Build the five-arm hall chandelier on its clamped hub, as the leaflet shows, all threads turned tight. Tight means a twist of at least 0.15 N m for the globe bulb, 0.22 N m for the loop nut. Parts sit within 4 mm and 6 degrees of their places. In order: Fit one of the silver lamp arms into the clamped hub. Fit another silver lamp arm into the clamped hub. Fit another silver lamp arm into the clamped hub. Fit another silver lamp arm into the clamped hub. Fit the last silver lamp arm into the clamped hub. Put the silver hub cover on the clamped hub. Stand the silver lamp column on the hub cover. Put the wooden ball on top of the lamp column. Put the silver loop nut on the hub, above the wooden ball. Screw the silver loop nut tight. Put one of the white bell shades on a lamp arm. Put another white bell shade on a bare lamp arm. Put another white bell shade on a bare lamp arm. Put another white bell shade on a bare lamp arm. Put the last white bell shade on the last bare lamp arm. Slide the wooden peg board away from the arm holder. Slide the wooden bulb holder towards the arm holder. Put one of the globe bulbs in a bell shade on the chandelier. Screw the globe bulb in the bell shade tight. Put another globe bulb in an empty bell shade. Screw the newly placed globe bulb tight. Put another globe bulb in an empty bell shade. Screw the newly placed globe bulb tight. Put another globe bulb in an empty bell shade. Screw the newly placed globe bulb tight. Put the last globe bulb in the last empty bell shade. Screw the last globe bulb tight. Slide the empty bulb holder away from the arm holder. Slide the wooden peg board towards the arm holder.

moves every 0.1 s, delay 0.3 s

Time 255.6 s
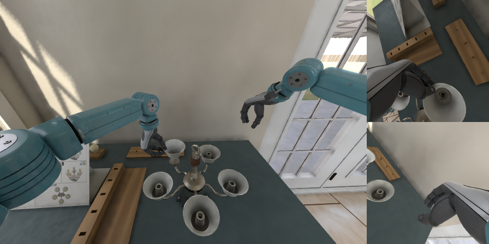C528 R568559359500600500474500596030t515524625i521569625m504569625e620531282 L478588350558578524573437527000t516462624i522450625m504449625e433538283 E484528

L499512499e498503501
L499509500
hold
hold
L500500500
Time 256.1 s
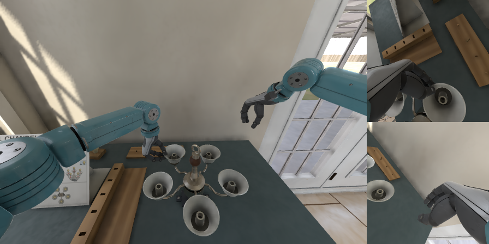C528 R568559359500600500474500596030t515524625i521569625m504569625e620531282 L478595350558578524573437527000t516462624i522450625m504449625e433541283 E484528

hold
hold
hold
Lt501493498i499504499m500502499
L500500500501501500500t500501500i500501500m500501500
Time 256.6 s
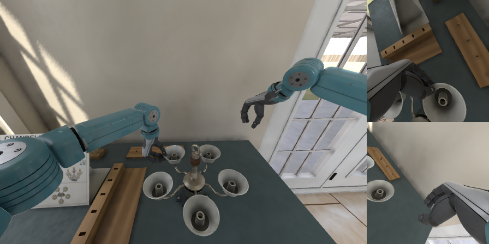C528 R568559359500600500474500596030t515524625i521569625m504569625e620530282 L478596350558578524573437527000t516462624i522450625m504449625e433541283 E484528

Li500499500m500499500
Lt500501500i500497500m500498500
Lt500501500m500497500
Lt500502500i500497500m500496500
Lt500509500i500488500m500489500
Lt500513500i500485500m500485500
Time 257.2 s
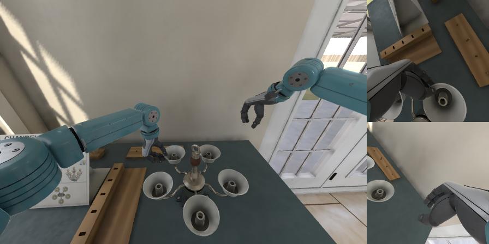C528 R568559359500600500474500596030t515524625i521569625m504569625e620531282 L478596350559577524573437526003t516465624i522448625m504447625e432541283 E484528

Lt500510500i499486500
Lt500504500
hold
hold
L500489500
